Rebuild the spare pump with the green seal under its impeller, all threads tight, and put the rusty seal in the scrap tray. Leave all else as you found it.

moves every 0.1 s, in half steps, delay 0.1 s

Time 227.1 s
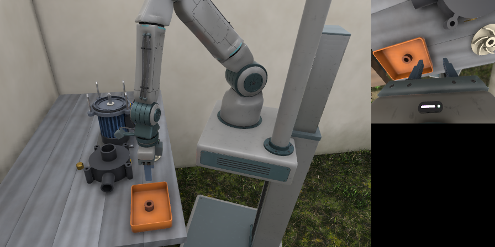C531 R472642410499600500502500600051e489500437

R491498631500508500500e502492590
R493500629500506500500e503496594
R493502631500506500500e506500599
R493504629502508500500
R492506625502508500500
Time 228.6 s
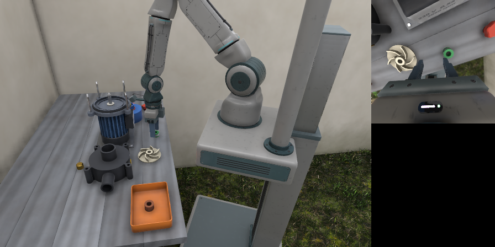C531 R468647473500600500514500599051e492504480

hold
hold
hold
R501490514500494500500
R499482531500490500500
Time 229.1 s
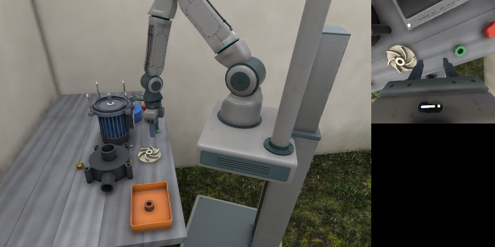C531 R468647473500600500514500599051e493504480

R498486556500486500500
R497500568500482500500
R498520562500482500500
R500536545500484500500e496534546
R499546523500490500500e477538524
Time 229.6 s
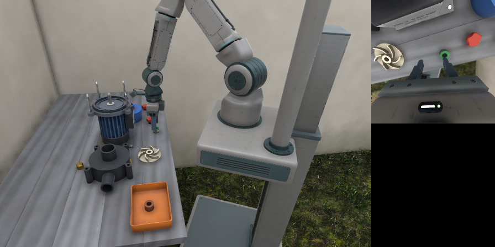C531 R468647486500600500500500600051e498508494

R500548508e466534502
R500540500500498500500e462526488
R500530498
R500530498
hold
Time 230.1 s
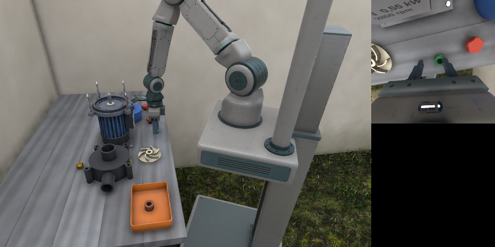C531 R468654488500600502497498600050e492511491

hold
hold
hold
R500510498
R500492498
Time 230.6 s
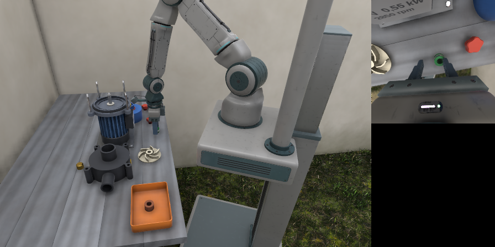C531 R468654488500600503497497600051e492511491

R499474504
R500464510
R500480518
R499504523
R498526519
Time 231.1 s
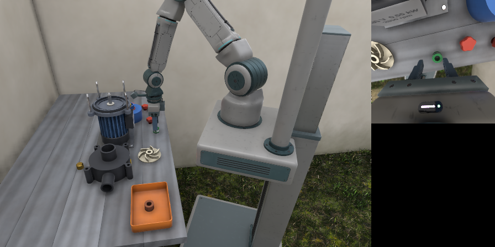C531 R468649491500600500497500600051e500510498

R500536508
R500538500
R500530498
R500516500
R502506500
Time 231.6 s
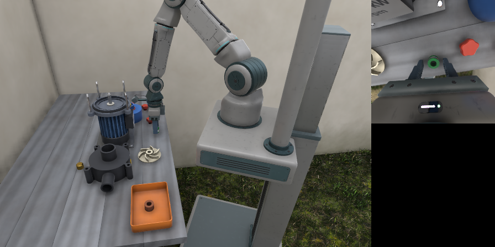C531 R467657493500600500497500600051e494515498

hold
hold
hold
R500500502500500500469
hold
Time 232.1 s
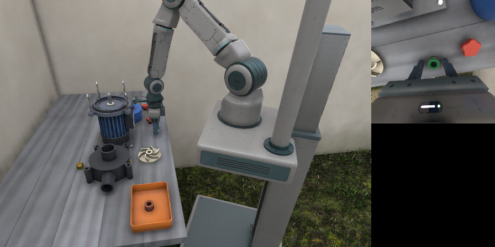C531 R468657492500600500497500600051e493515498

R500500500
hold
R500496500
R500476500
R498450500
R498420498
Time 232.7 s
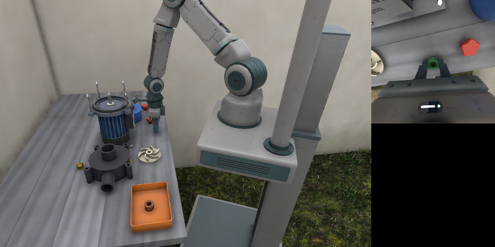C531 R467654492500600500496500600029e497512498

R494396499
R489378498e596434499
R482368494e593436487
R473366490e580442471
R462368486e563450461
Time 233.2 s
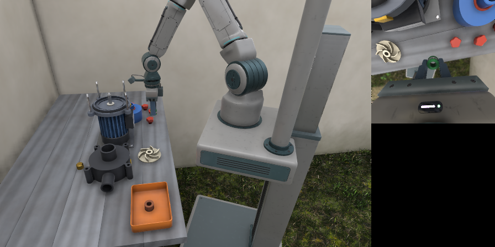C531 R465626492500600500497500600029e519496495

R447376481e541462462
R433384476e517476467
R413400469e487492478
R397416464500500500500e462508488
R388442460e438524498
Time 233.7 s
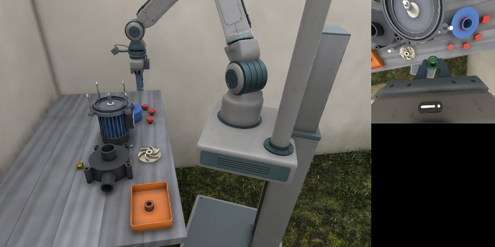C531 R449597485500600500497500600029e521491488

R391466461e427534502
R406490466e429538504
R424506472
R453522482
R477530491
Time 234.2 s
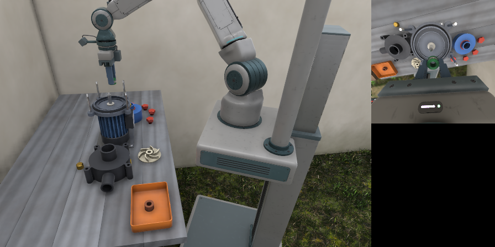C531 R425592477501600500496500600029e505499488

R493522497
hold
hold
R500500500
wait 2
R500502500
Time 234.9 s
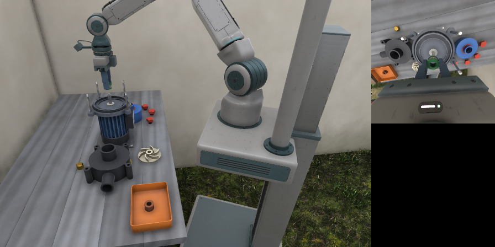C531 R424596476500600500497500600029e503501489

R500508502
R500512502
R500512502
R500512500
R500512500
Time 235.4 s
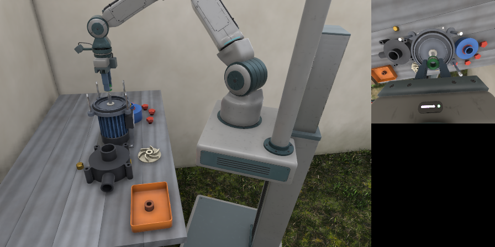C531 R424598477500600500497500600029e502501489

R500512500
R500512500
R500512500
R500512500
R500512500
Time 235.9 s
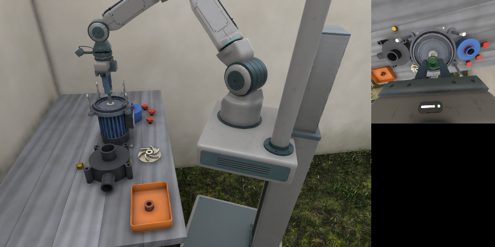C531 R424601477500600500497500600029e501503490

R500512500
R500512500
R500512500
R500516500
R500516500
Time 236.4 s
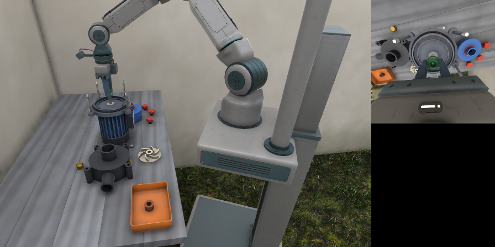C531 R424604477500600500497500600029e500503490

R500516500
R500518500
R500520500
R500518500
R500518500
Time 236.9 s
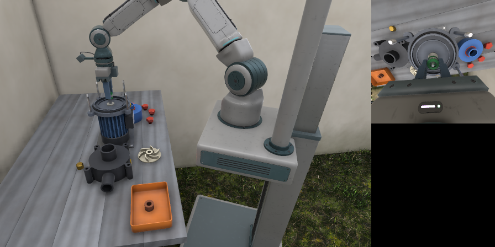C531 R424607477500600500496500600029e499504490

R500518500
R500518500
R500518500
R500520500
R500520500
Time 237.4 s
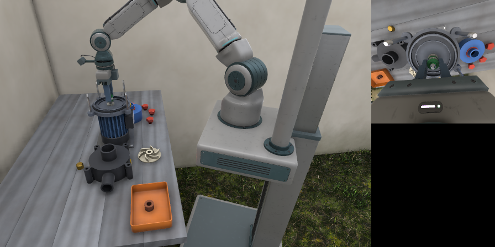C531 R424610477500600500497500600029e498506491

R500520500
R500518500
R500520500
R500520500
R500520500e494512512
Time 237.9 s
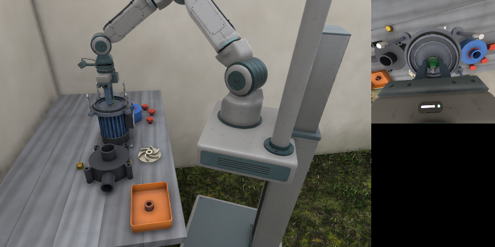C531 R424612477500600500497500600029e497507491

R500522502e494512512
hold
R500522502
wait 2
R500512500
R500504500500500498522
